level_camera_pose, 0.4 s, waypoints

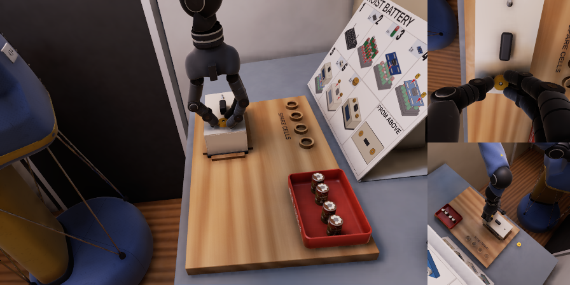R -40 393 557, 1 100 0, 100 -1 3, 14, tips 0 -19 176, 15 17 177, -15 19 178. Base. Camera 515, -9 64 76, 99 15 0
R490598389501600500600499503014t500500500i500500500m500500500 B500500500

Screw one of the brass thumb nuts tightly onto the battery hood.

R490599389500600500600500500030t500491500i500510500m500507500
